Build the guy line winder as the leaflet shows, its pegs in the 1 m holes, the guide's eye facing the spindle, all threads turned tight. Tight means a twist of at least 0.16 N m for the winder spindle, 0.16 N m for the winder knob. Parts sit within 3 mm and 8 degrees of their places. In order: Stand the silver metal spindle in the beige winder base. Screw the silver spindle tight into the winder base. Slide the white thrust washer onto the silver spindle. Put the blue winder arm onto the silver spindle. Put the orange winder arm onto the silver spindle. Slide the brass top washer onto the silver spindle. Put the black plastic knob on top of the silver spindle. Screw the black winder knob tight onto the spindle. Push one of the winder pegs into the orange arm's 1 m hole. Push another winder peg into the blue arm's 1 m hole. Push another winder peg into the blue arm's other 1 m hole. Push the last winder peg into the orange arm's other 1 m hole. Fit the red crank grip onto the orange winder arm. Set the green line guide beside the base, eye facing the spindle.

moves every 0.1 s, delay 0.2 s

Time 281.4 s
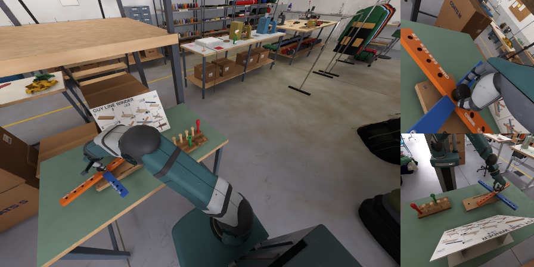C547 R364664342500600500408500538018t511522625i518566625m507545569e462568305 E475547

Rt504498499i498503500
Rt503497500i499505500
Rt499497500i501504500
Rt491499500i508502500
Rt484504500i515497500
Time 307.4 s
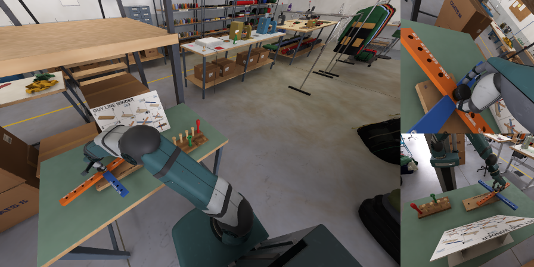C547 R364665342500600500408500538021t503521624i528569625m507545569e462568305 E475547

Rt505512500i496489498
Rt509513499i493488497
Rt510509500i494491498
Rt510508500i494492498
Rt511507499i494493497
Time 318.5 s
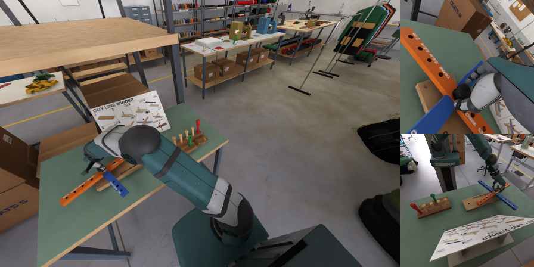C547 R364665342500600500408500538024t515520624i515574625m506544574e462568305 E475547

Rt500499500i500496500
Ri500496500
Ri500496500
Ri500496500
Rt500502500i500499500
R500500500t500506499i500496499m500500499
Rt501511498i501491498m500500497
Rt501513497i501489497
Rt501512498m500500497
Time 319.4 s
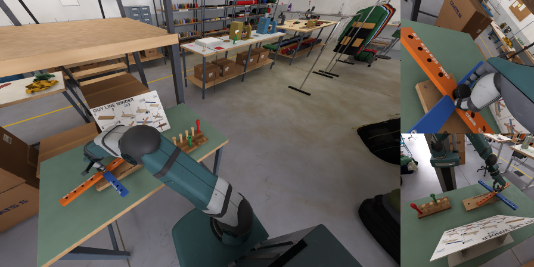C547 R364665342500600500408500538018t515522624i515567625m506544572e462568305 E475547

Rt501513497i501489497m500500497
Rt501512498m500500497
Rm500500497
hold
Rm500500497
hold
Rm500500497
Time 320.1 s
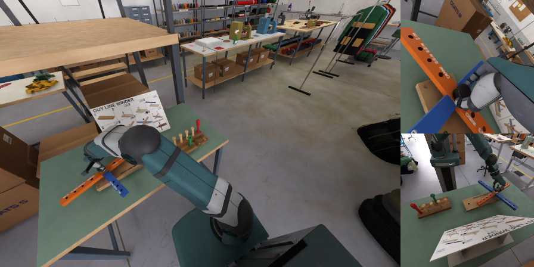C547 R364665341500600500408500538018t515522624i515567625m506544567e462568305 E475547

hold
Rm500501498
hold
hold
Rt502519495i503484495
Rt502523494i503480494
Ri503479493
Rt502523494
Rm500500499
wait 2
R500500501498503501500
R500500501496506503500
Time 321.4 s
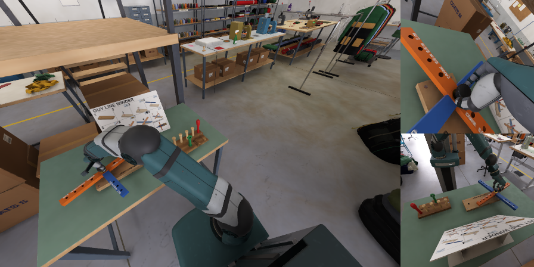C547 R364665341500600500408500538018t515523624i515567625m506545563e462568305 E475547

R501500502495508503500
R501500502494509503500
R501500502494510504500
R501500502494510504500
R501500503494510504500t507523494
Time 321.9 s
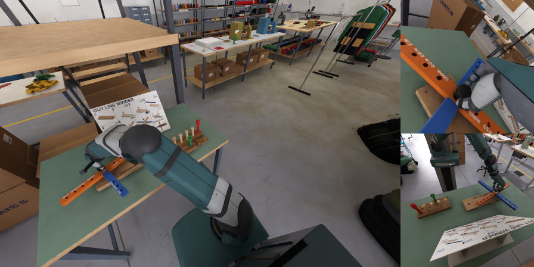C547 R364665341494599491414499552017t511523624i515567625m506545562e463567305 E475547

R502500503494510504500
R502500503495509505500t510523494
R502501503495509505500
R502501503494509505500t513523494
R503501503494510505500
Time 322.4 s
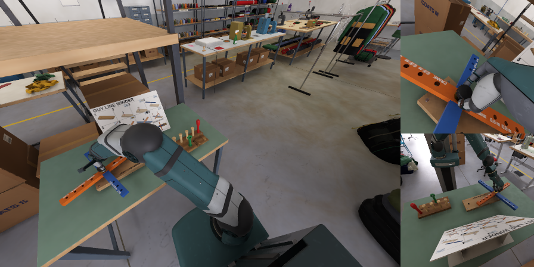C547 R364665341484597483424499565017t507524623i516567625m506545562e464566305 E475547

R503501504495509505500t516523494
R503501504496507504500
R503501504498504503500
R502501504499502501500t515522494
hold
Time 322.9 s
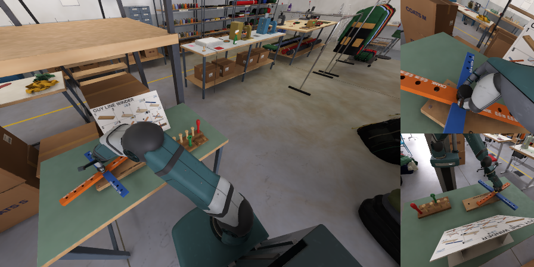C547 R364665341475594478433499574016t509524623i516567625m506545562e465565305 E475547

hold
Rt512517496i501485495
Rt504506499i500495499
Rt499499500i500501500
Rt499497500i500503500
Rt499495500i500505500
Rt502493500i499508500m500499505
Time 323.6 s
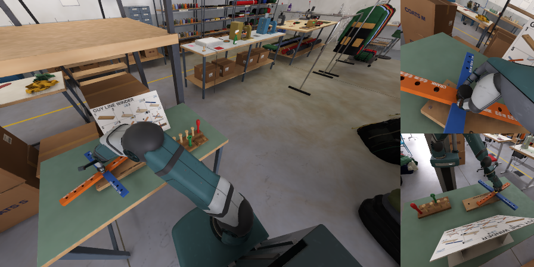C547 R364665342475594477433500574020t510522624i516569625m506545562e465565305 E475547

Rt504495500m500499506
Rt504498501m500501507
Rt503500501m500500506
Rm500500505
Rt502501500m500499504
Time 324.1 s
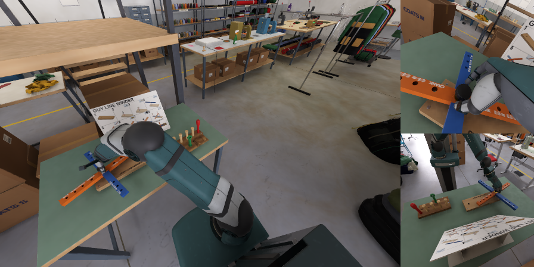C547 R364665342475594477433500575029t513516624i515577625m506544570e465565305 E475547

hold
hold
R500499500502497498500
R499499499505493496500
R498499499507489494500
R498500499508487493500
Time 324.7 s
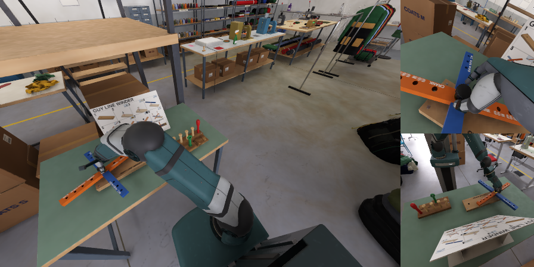C547 R364665342477595479431500572028t515517624i515577625m506543574e465566305 E475547

R499500499508486493500
R499499498509486493500
R498498498509485494500
R498499498509486495500
R499500498507488496500
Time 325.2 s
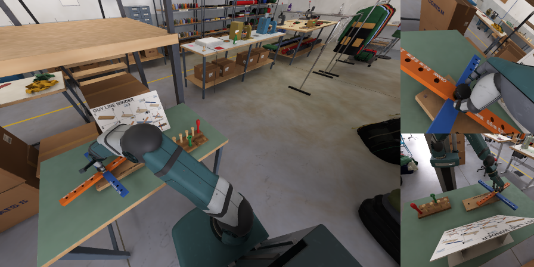C547 R364665342493599491415499553028t515517624i515577625m506543574e463567305 E475547

R500500499505492497500
R500500499503496499500
hold
hold
hold
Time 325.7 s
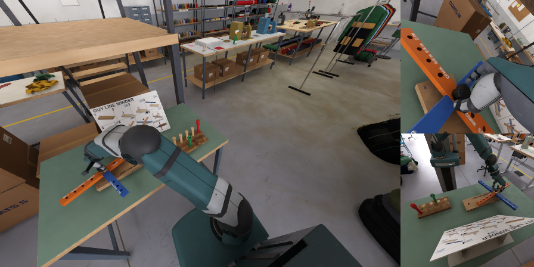C547 R364665342499600500408499538028t515517624i515577625m506543574e462568305 E475547

Rt500505500i500495500
hold
Rt500505500i500495500
Rt500499500i500495500
Rt500499500i500495500
Ri500495500
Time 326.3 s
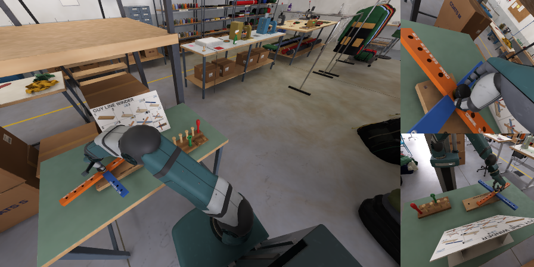C547 R364665342499600500408499538022t515520625i515571625m506543574e462568305 E475547

Ri500495500
Ri500495500
Rt500506499i500495499
R501500500500500499500t501515497i502488496m500500497
Rt502522495i503480493
R500500500500500500500t502522494i503479492m500500497
Rt502522494i503478492m500500497
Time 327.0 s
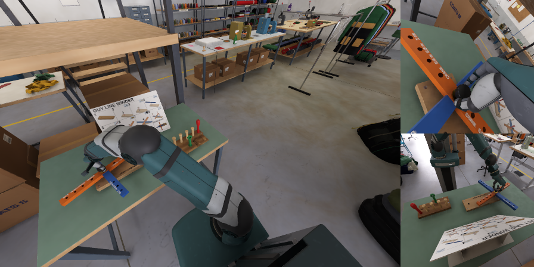C547 R364665342500600500408500538018t515522624i516567625m506543573e462568305 E475547

Rt501522494m500500497
Rm500500497
Rm500500497
hold
Rm500500497
hold
R500500500499501501500
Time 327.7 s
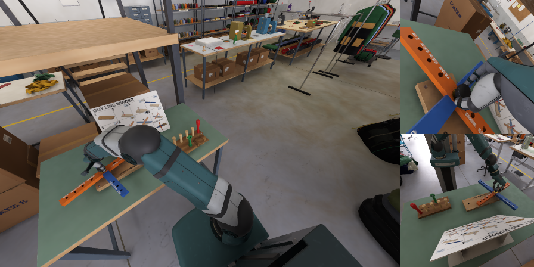C547 R364665342500600500408500538017t515522624i516566625m506544565e462568305 E475547

R501500501497504501500m500501498
R501500501496507502500
R501500501495508503500
R501500501495509503500
R501500502494509503500
R501500502495509504500t506522495i502479493
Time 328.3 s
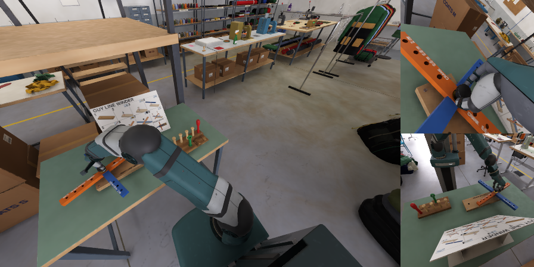C547 R364665342496600494412499548018t513523624i516566625m506545563e463567305 E475547

R502500502495509504500
R502500502494509504500
R502500502495509504500t510522494
R502500503495509505500
R503501503495509505500
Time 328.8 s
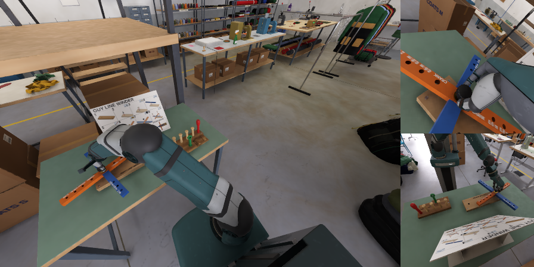C547 R364665341488598485421500561017t509523624i516566625m506545563e464566305 E475547

R503501503495509505500t514522495
R503501504494509505500
R504501504495509505500
R504501504495508505500t513521495
R503501504497506503500
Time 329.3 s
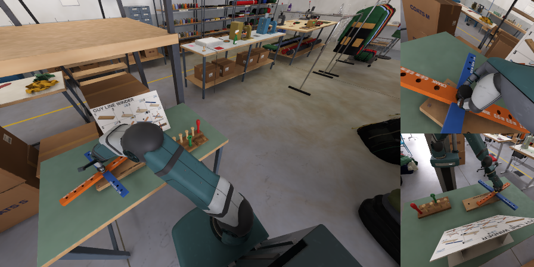C547 R364665341476595478431499573017t510524624i516566625m506545563e465565305 E475547

hold
hold
R505500504t501517495i502481494
hold
hold
R501499501500500500500
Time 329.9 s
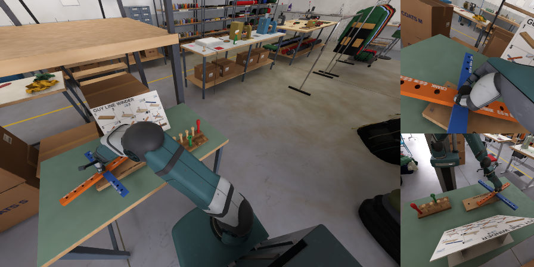C547 R364665341471593477436499577014t520526624i515565625m506545563e465565305 E475547

Rt500517495i503480493
hold
hold
R501500500500500500500
Rt499517495i503480493
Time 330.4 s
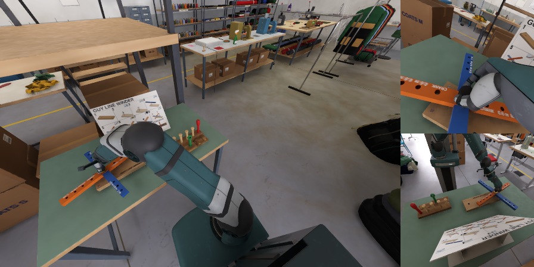C547 R363665341471593477435499576013t519526624i515565625m506545563e465565305 E475547

R501499501
hold
R501500500
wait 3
Rt499514496i503483494
Rt500505499i501493498
Rt500499500i500501500
Rt500497500i500503500
Rt500495500i500504500
R500500500t498493500i500508500m500499505
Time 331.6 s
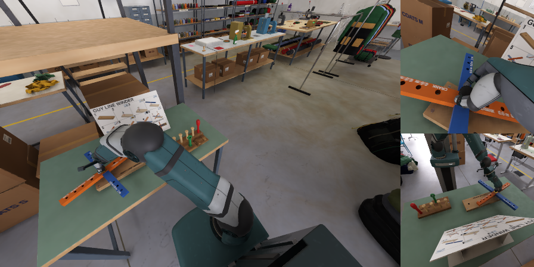C547 R363665341471593476435499576016t518525624i515567625m506545563e465565305 E475547

Rt498496500i500508500m500498507
Ri500504500m500498507
Rm500500506
Rt499500500m500501504
Rm500501503
